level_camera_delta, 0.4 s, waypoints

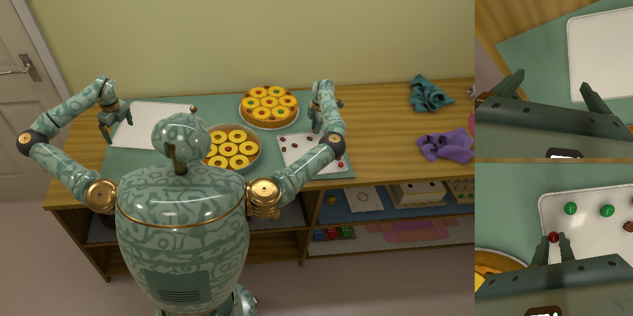R 324 1025 1080, 0 100 -2, 28 -2 -96, 20. L -476 911 961, -1 100 0, 48 1 88, 110. Base. Camera 1078, -1 75 67, 100 2 0

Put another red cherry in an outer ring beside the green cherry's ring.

R438463475500500500499 L499500500500500500500 B500500500
